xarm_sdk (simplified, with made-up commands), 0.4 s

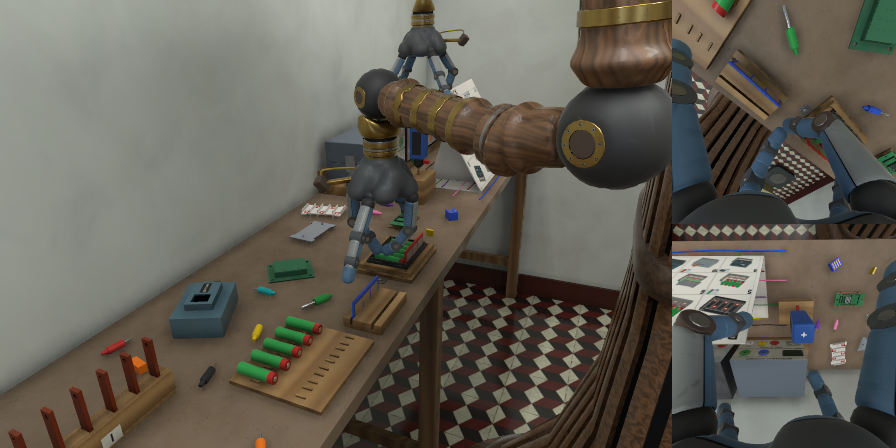R 517 -542 281, 0 0 -100, 71 71 0, 121, tips 0 -70 179, 146 0 158, 0 70 179, -146 0 158. L 388 28 98, 0 -1 -100, 100 0 0, 0, tips 0 10 175, 141 0 161, 0 -8 174, -141 0 162. Base. Camera 34 820 513, 46 -80 -39, -88 -47 -5
right.set_servo_cartesian([516.8, -542.3, 280.9, -179.9, 0.0, 134.9])
right.set_gripper_position(526)
right.move_thumb(0.0, -70.4, 178.7)
right.move_index(146.1, 0.0, 157.5)
right.move_middle(0.0, 70.1, 178.9)
right.move_ring(-146.1, 0.0, 157.5)
left.set_servo_cartesian([388.1, 27.8, 98.2, 180.0, 0.6, 90.2])
left.set_gripper_position(0)
left.move_thumb(0.0, 10.5, 175.3)
left.move_index(141.2, 0.0, 161.4)
left.move_middle(-0.4, -7.9, 173.8)
left.move_ring(-141.5, 0.0, 161.6)
base.move(0.0, 0.0, 0.0)

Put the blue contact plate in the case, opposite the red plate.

right.set_servo_cartesian([516.8, -542.2, 281.0, -180.0, 0.1, 134.9])
right.set_gripper_position(525)
right.move_thumb(0.0, -70.1, 178.7)
right.move_index(146.1, 0.0, 157.6)
right.move_middle(0.0, 70.6, 178.9)
right.move_ring(-146.1, 0.0, 157.6)
left.set_servo_cartesian([392.8, 88.1, 85.1, 180.0, 0.1, 90.3])
left.set_gripper_position(60)
left.move_thumb(0.0, 16.9, 178.9)
left.move_index(146.4, 0.0, 157.8)
left.move_middle(-0.4, -16.9, 179.0)
left.move_ring(-146.5, 0.0, 157.4)
base.move(0.1, -0.1, 0.0)
